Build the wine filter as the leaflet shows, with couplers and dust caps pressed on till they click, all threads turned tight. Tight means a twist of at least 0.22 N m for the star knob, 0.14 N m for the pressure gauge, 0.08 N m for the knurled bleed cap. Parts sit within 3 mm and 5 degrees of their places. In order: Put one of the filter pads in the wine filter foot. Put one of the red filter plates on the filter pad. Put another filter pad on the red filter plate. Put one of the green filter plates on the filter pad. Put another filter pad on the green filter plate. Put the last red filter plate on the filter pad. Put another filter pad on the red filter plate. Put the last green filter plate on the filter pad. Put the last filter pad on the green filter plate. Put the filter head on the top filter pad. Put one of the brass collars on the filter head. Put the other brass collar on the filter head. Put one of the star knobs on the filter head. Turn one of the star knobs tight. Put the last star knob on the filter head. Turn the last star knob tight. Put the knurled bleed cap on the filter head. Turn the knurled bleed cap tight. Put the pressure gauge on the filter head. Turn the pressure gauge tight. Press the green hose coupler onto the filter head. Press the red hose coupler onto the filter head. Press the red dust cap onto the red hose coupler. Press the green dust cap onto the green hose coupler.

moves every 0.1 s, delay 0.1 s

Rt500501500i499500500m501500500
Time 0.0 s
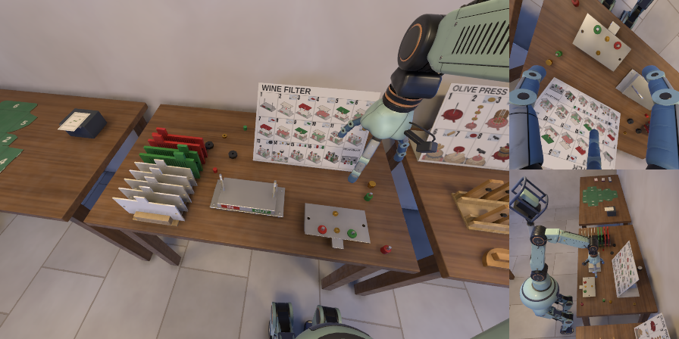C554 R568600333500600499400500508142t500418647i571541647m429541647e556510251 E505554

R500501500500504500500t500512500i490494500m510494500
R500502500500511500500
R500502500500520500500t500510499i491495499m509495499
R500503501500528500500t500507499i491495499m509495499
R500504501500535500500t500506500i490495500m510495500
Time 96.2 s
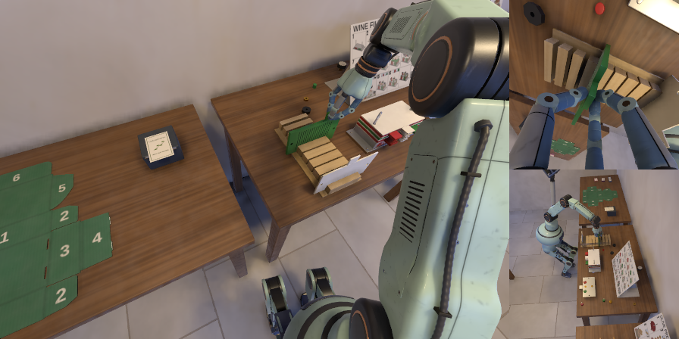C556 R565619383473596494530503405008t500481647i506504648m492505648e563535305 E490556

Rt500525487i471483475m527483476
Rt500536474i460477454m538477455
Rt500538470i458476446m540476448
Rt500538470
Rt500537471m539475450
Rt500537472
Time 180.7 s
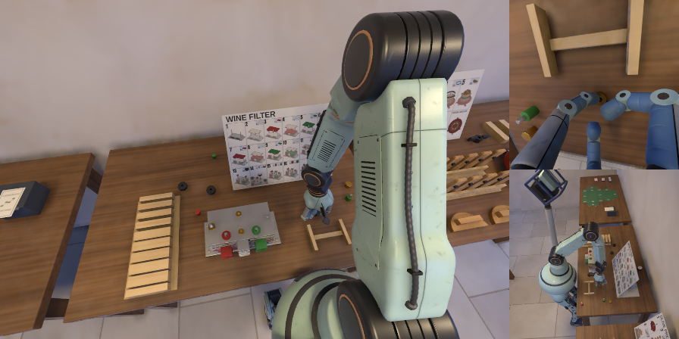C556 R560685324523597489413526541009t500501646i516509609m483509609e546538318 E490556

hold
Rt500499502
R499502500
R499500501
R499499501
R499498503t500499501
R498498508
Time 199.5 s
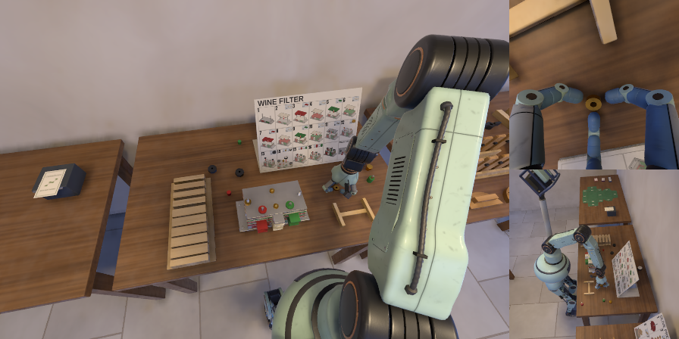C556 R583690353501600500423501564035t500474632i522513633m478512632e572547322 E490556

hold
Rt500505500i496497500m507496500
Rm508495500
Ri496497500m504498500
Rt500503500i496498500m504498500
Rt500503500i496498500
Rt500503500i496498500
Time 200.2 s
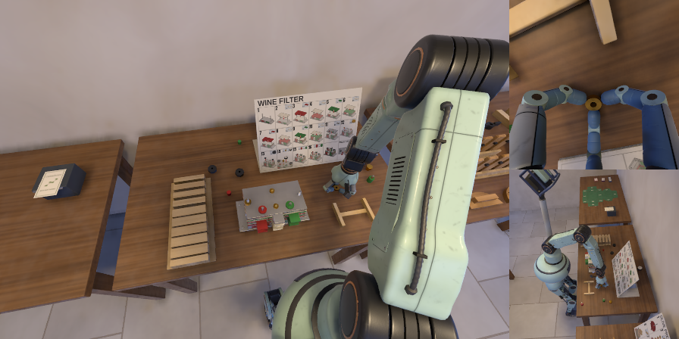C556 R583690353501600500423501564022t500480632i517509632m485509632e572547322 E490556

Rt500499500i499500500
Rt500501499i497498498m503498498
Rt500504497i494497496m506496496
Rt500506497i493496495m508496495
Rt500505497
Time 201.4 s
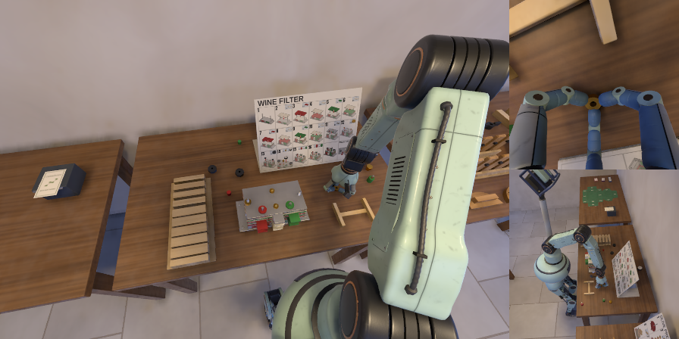C556 R583690353501600500423501564016t500482632i514508632m488507632e572547322 E490556

R480462490
R474460487499499501500
R472459485
R471459484498500501500
R469461483
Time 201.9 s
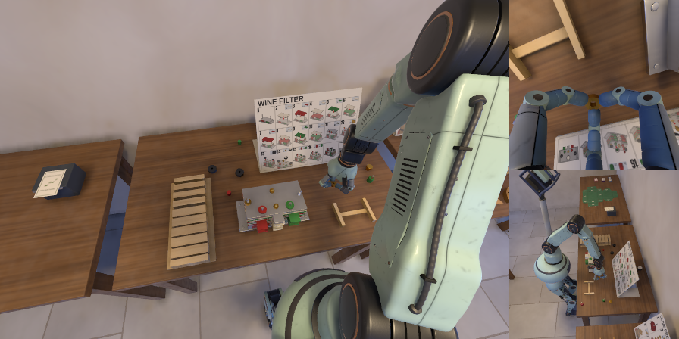C556 R572670347500600500423500563016t500482632i514508632m488507632e563530309 E490556

R468464482
R464466482
R461472482499500500500
R459481484500500499500
R459490488
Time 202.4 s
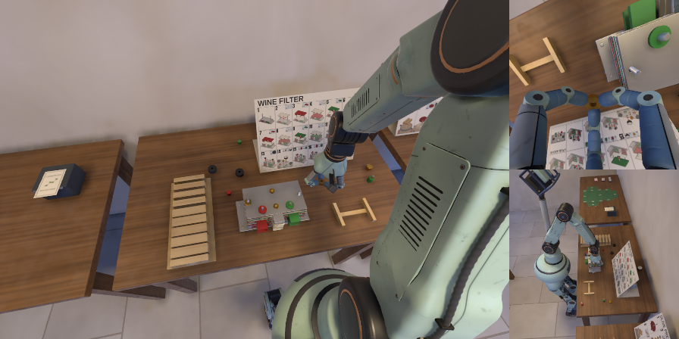C556 R554651337500600498423501563016t500482632i514508632m488507632e552516290 E490556

R468500492501500500500
R477505495
R488505498
hold
hold
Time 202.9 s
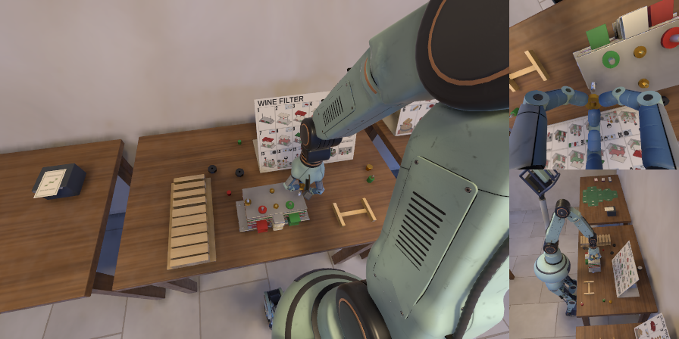C556 R539650332501600500423501563016t500482632i514508632m488507632e546514286 E490556

hold
R500501500
R501503499
R501505498500500501500
R501506498
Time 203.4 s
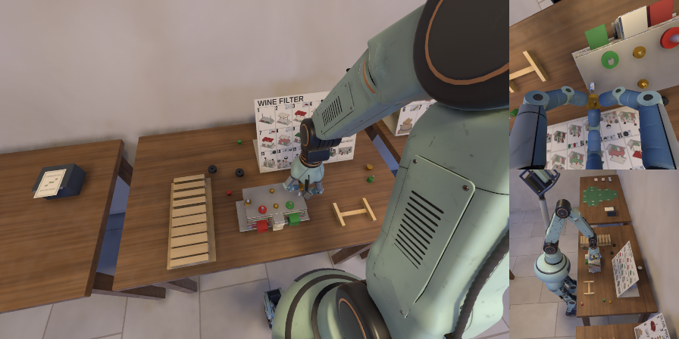C556 R539651332501600500423501563016t500482632i514508632m488507632e546515287 E490556

R501506499
R500505499
R500505499
R500505500
R500505500
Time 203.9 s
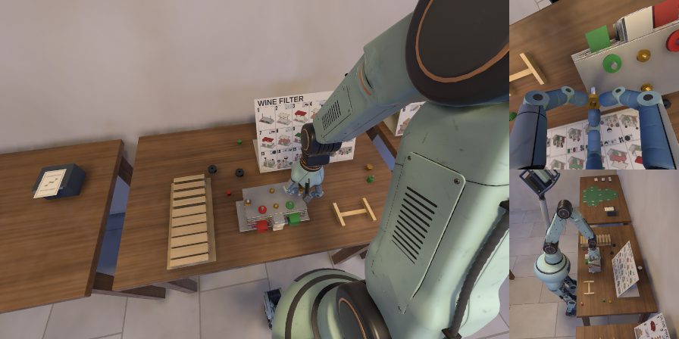C556 R539654331500600500423500563016t500482632i514508632m488507632e545516289 E490556

R500504500
R500502501
R500501502
hold
R501501501
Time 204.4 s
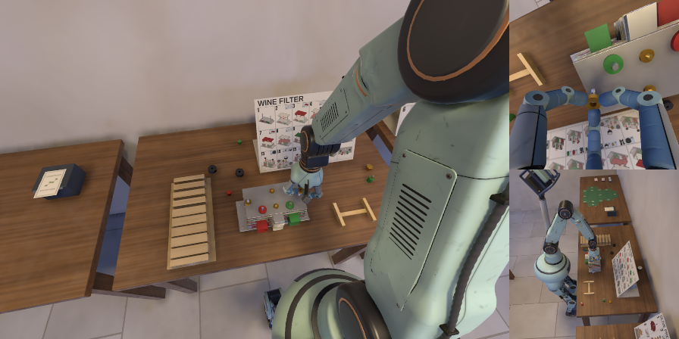C556 R539656332500600500423500564016t500482632i514508632m488507632e545517291 E490556

R501502501
R500503500
R500504500
R500503499
R500502499
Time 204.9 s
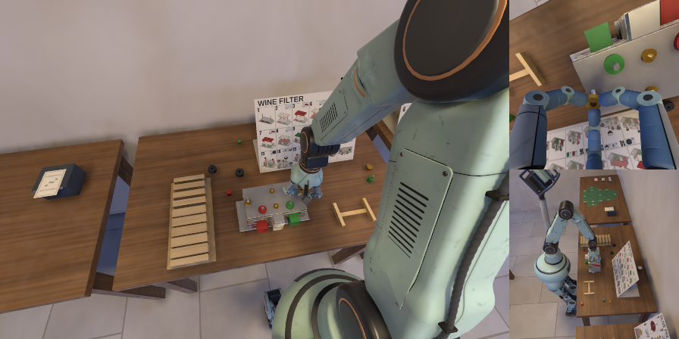C556 R539657332500600500423500564016t500482632i514508632m488507632e545517292 E490556

hold
R500500500
hold
R500500500
R500504500
R500508500t500505497m506495496
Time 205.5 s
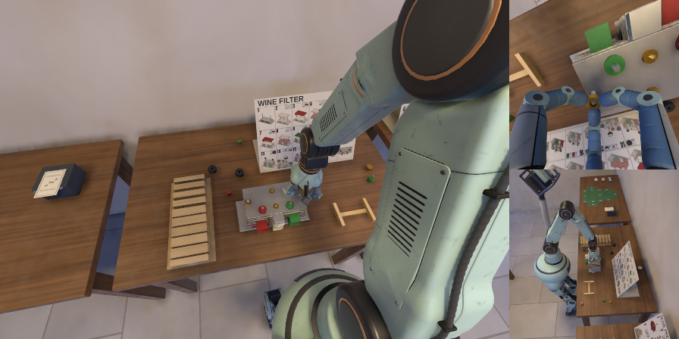C556 R539658332500600500423500564016t500482632i514508632m488507632e545518292 E490556

R500510500
R500510500t500504498i495497497m505496497
R500507500t500502499i498499499m502498499
Rt500499500i501500500m500501500
Rt500497500i503501500m498502500
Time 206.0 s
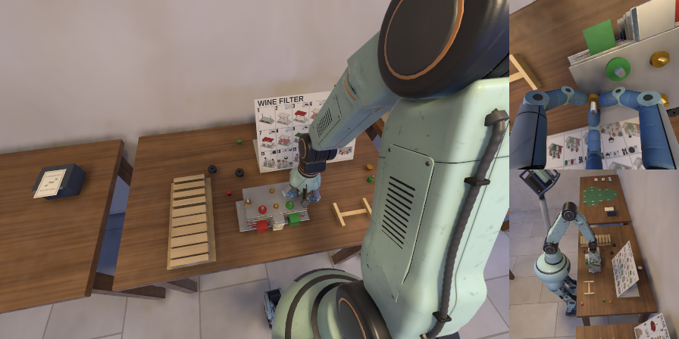C556 R539662332500600500423500564016t500482632i514508632m488507632e544520296 E490556

Rt500495500i504502500m496503500
Rt500495500i505503500m493504500
Rt500498500m494503500
hold
R500499500
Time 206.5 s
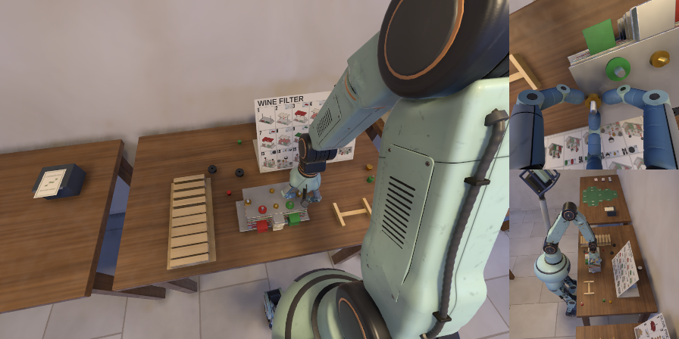C556 R539662332500600500423500564029t500476632i519511632m481512632e544520296 E490556

R500490500
R500480500
R500475499
R500477500
R500485501
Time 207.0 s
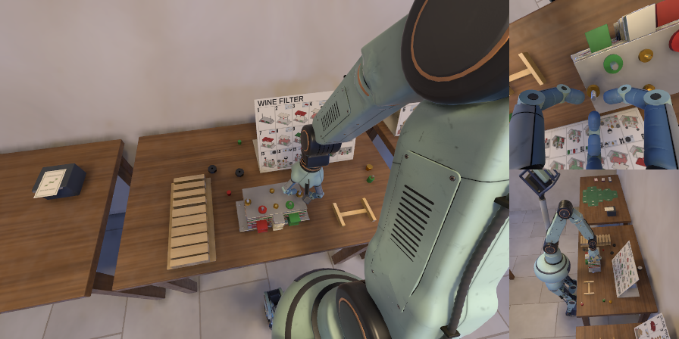C556 R539654332500600500423500564030t500477632i520511632m480512632e545516290 E490556

hold
R500500500
hold
Rt500500501
Rt500494505i505503505m495502505
Rt500480513i520512514m480511514
Rt500458515i533519515m467519515
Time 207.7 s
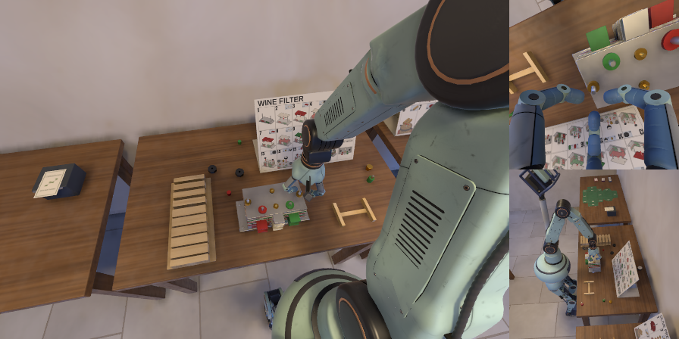C556 R539651332500600500423500564033t500475634i521512633m479512633e546514286 E490556

Rt500454509i540523509m460523509
Rt500465501i533519501m467519501
Rt500481498
Rt500492498
hold
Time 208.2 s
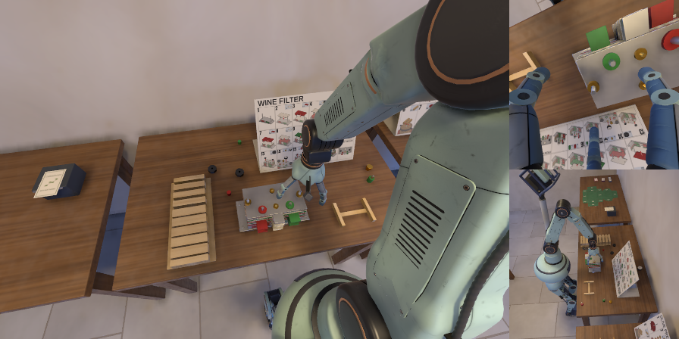C556 R539651332500600500423500564142t500421648i569540648m431540648e546514286 E490556

R499499501t500504500i497498500m503498500
R492493504t500515500i490494500m510494500
R483487508500499500500t500513500
R477488511t500509499i491495499m508495499
R474492514500499500500t500505499i491495499m508495499
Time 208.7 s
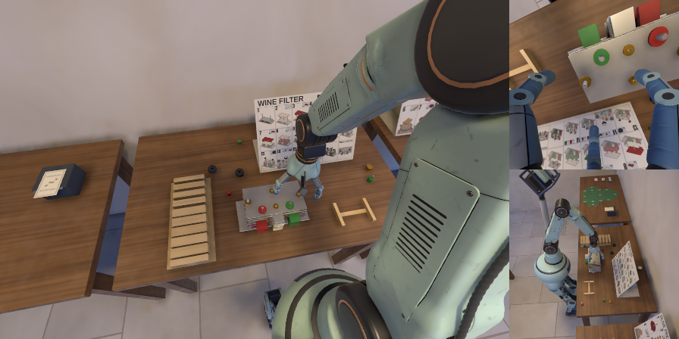C556 R534647334500600500422500563123t500432647i561535647m439535647e545514285 E490556

R473496515500498500500t500504500i491495500m509495500
R473499515t500505500i490494500m510495500
R472501514500498501500t500506500i490494500m510494500
R472502514t500507500i490494500m510494500
R473504514500499501500t500508500i490494500m510494500
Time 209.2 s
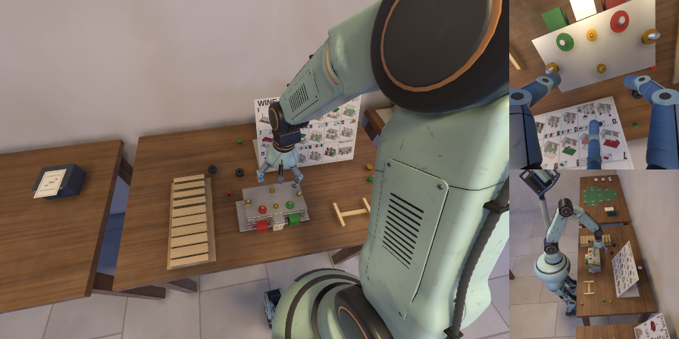C556 R519646342500600500420500560096t500440647i547527647m453527647e539517289 E490556

R473505515500498500500t500508500i490494500m510494500
R474506515500498500500t500508500i490494500m510494500
R473507514t500508500i489494500m511494500
R473508514500499501500t500511500i494497500m509495500
R474508514500498501500t500512500i495497500m505497500
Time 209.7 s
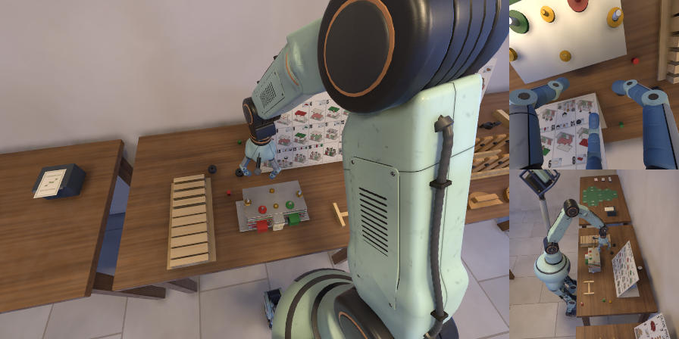C556 R504649350500600499419501559064t500453647i532518647m468518647e531523296 E490556

R474509514t500512500i497498500m503498500
R474510514501498500500t500501500i496498499m504498499
R475511513t500504499i491495498m508495498
R475511513500499501500t500502500i498499500m502499500
R475511513500498501500t500507499i496498499m504498499
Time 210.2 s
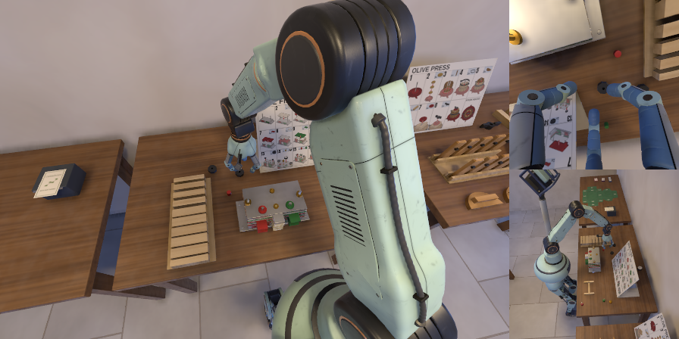C556 R490655357500600499417501556045t500464646i524514646m476514646e523531304 E490556

R475512513t500503500i504502501m496502501
R474513512
R475512512501499500500
R475512512501498500500
R475513512500498501500m499501500
